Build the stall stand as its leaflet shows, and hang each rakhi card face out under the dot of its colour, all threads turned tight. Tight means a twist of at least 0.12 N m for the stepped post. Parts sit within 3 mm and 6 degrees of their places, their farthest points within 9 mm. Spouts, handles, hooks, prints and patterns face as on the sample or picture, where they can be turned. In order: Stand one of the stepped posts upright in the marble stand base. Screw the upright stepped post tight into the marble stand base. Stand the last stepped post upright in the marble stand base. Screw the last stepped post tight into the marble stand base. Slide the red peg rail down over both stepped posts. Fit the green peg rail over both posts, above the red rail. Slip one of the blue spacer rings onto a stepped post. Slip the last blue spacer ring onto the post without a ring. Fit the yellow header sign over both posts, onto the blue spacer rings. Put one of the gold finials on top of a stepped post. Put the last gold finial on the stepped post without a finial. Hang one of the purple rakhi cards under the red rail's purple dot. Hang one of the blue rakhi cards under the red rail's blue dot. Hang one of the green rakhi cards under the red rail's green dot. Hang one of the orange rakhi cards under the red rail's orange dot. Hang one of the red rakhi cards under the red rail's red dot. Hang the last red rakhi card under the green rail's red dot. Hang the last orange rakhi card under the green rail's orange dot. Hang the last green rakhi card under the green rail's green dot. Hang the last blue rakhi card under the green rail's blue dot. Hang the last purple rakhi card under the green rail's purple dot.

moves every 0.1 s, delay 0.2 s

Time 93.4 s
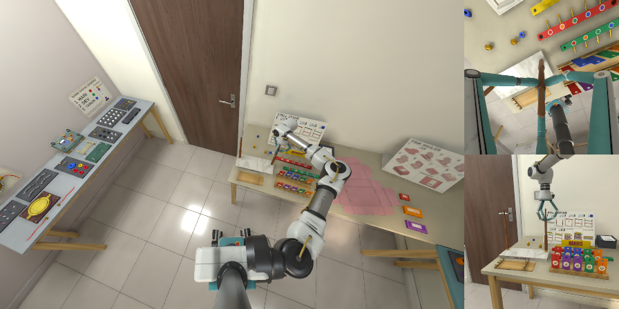C558 R586745406500600499528499404010t500488666i510506666m491505666e611652319

R499498498500568499500m504497498
R499498498500571499500
R499499498500572499500t500506497i493496496m505496497
R499499498501572500500m506496497
R499498498501572500500t500507497i492496496
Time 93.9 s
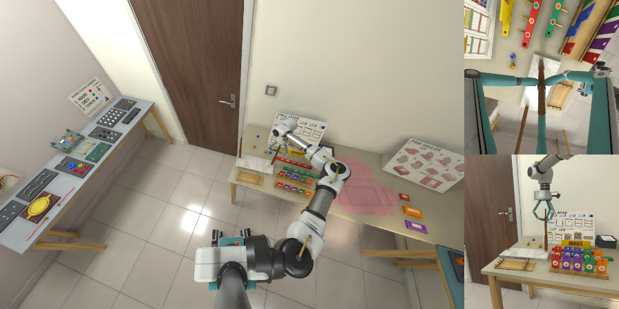C558 R586745406500600499445499417011t500488667i510506667m491506667e612653319

R499498498500572500500
R499499498500572500500m506496496
R499499498500571500500
R499499498500571499500
R499499498500572500500
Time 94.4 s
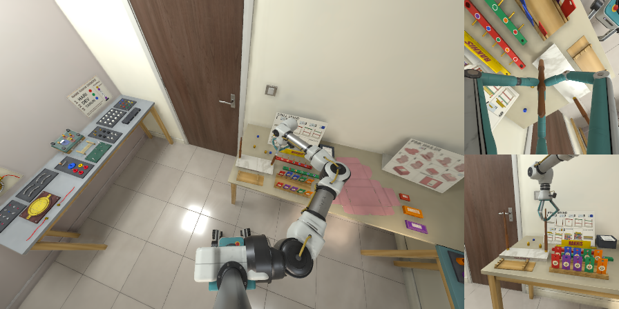C558 R586745406500600500400500504010t500488667i510506667m491506666e612655318

R498499498500572500500
R498499498500572500500
R498499498500572499500
R498499498500572499500
R498499498500572499500
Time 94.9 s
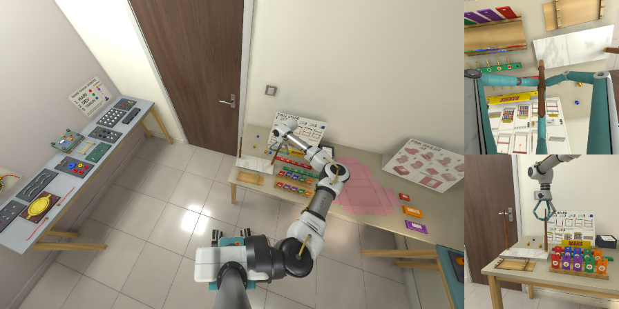C558 R586745406500600500451500587010t500488667i510507667m490506666e612656318

R498499498500571500500
R498499498501571500500
R498499498501572500500
R498499498500572499500
R498499498500572500500
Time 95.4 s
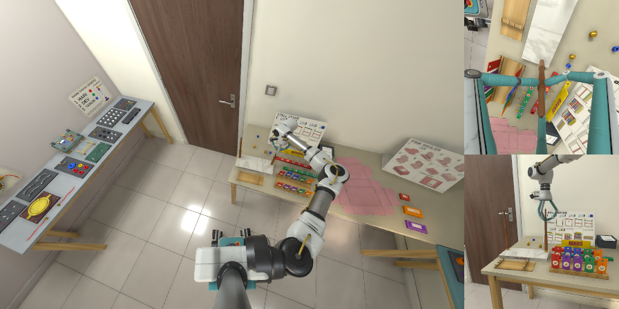C558 R586745406500600500549500587010t500489667i510507667m490506666e612658318

R498499498500572500500
R498499498500572500500
R498499498500572499500
R498499499500571499500
R498499499500568499500t500504498i494496497m505496498e495469506
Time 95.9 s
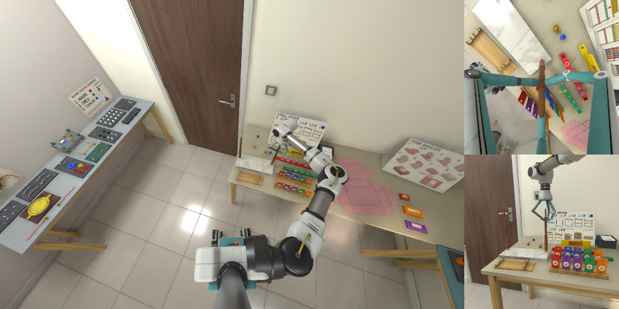C558 R586745406500600500600500502010t500489667i510507667m491506666e612660318

R499499499500551500500t500501499i498498499m502499499
R499498499500527500500t500499500i500500501m499500500
R499498498500492500500t500498500i501501500m498500500
R499498499501460500500t500498500m498501500
R499499499501440500500t500498500i502501500m498501500
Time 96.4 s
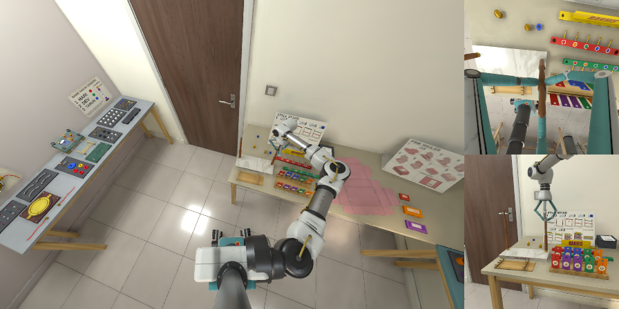C558 R586745406500600499577500436012t500488667i512507667m491507666e611653319

R499498499501431500500t500497500i503501500m497502500
R499498499500429500500
R500498498500428500500i501501500m498501500
R500499498500428500500t500499500
R500498499500428500500t500499501m499500501
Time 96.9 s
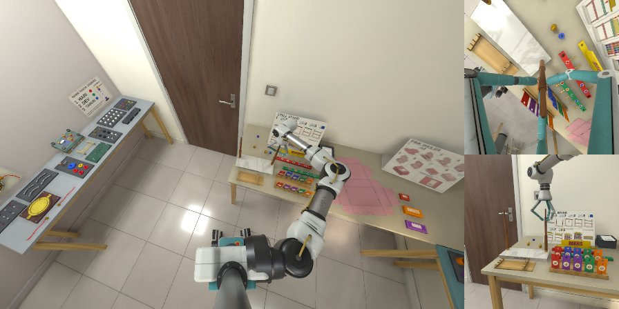C558 R586745406500600500599500516020t500484667i515509667m487509667e612654319

R499498499500429500500m499500501
R499499499500429500500
R498499498500428500500m499500500
R499499498500428500500
R499498499500428500500
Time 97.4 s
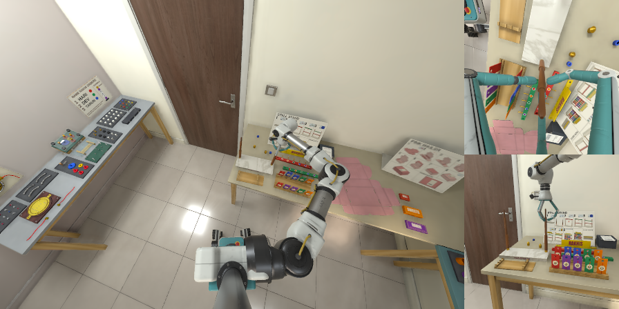C558 R586745406500600500538500592022t500483668i515509667m486509667e612657318

R499499499500428500500
R499498499500428500500
R499498499500428500500
R499498498500428500500
R499499498500429500500
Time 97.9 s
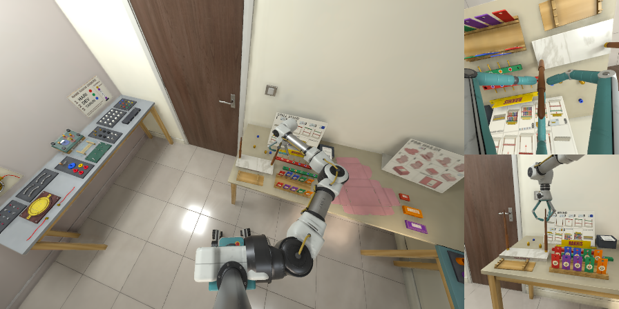C558 R586745406500600500440500580022t500483668i515509667m485509667e612659318

R498499499500429500500e495473505
R499499499500428500500
R500496499501428500500
R500498498500428500500
R500499498500428500500
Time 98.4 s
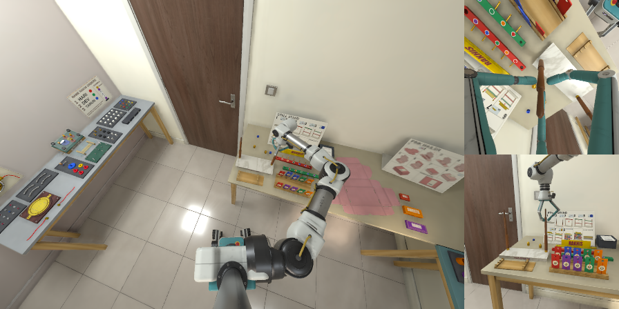C558 R586745406500600500400500490022t500483668i515509667m485509667e612654319

R499499499500429500500
R499498499500429500500
R499498498500428500500
R499498499500428500500
R499499498500431500500t500503500i498498500m502499500e497488503
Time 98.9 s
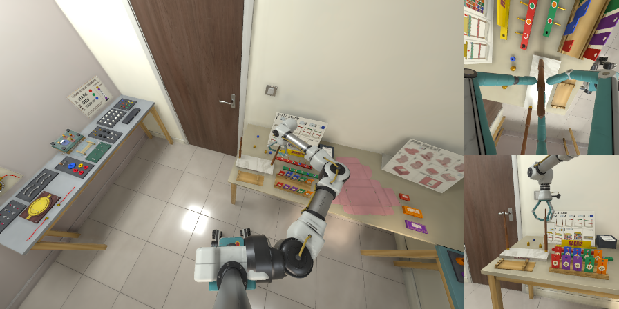C558 R586745406500600499456500410022t500483668i515509667m485509667e612655319

R499499499500449500500t500505500i496497500m504497500
R499497499501470500500t500505500
Rt500504500i497498500m504498500
Rt500502499i498499499m502499499
R499499498500499500500t500504497i496497497m503498498
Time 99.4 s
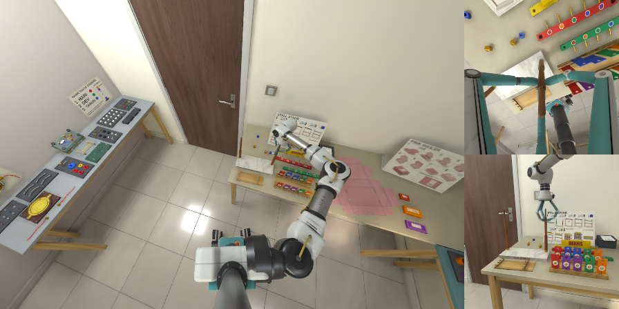C558 R586745406500600500530500405014t500487668i511507667m489506667e612653319

Ri495497496m504498497
Rt500504497
Ri496497498
R499498498500512500500
R498498498500534500500
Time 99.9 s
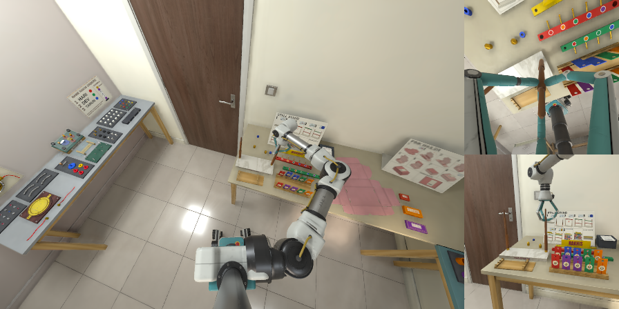C558 R586746406500600500532500405011t500488667i510506666m490506666e612653319

R498498498500555500500
R499498499500566500500
R499498499500570500500
R499498498500571499500t500505497i494498497m503497498
R499498498500572499500i493497497
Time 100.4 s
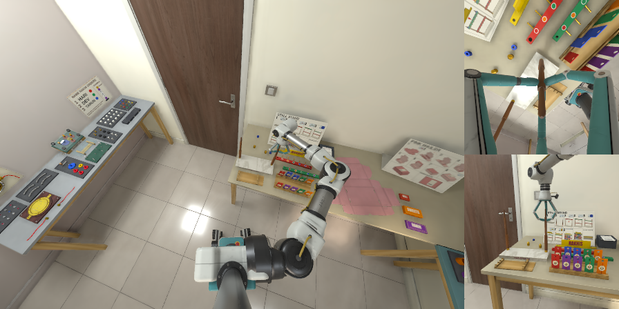C558 R586746406500600499473499404011t500488667i511506667m491506666e611654319

R499498498500572499500t500506496i492497496m504496497
R499498498500572500500
R499498498501572500500i493497496
R499498498501572500500t500506497
R499498498500572499500
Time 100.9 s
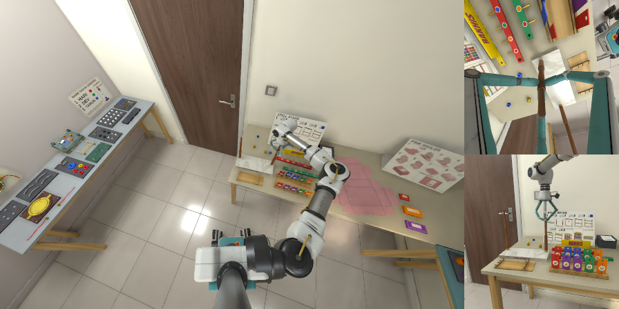C558 R586746406500600499404500473011t500488666i510506666m490506666e612655319

R499498498500572499500
R498498498500572500500
R498498498500572500500
R498498498500572500500
R498498498500572500500
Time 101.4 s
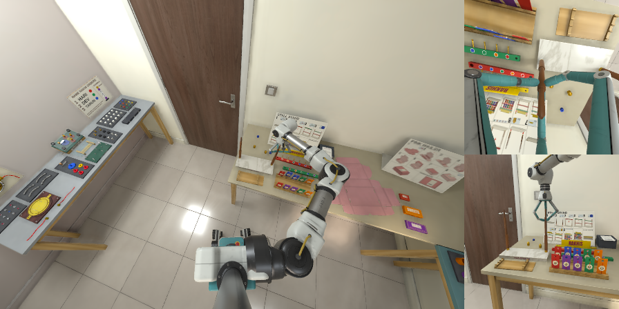C558 R586746406500600500427500568011t500489666i510507666m490506666e612656318

R498498498500572499500
R499498498500572499500
R498498498500572499500
R498498498501572499500i494495496m506496497
R498498498501572500500
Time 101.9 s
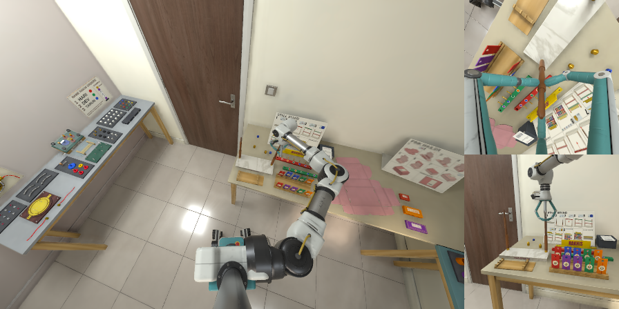C558 R586746406500600499521501598011t500489666i510507666m490506666e612658318

R499498498501572500500
R499498498500572500500
R498498498500572499500
R498498499500572499500
R498498499500572499500e495470506
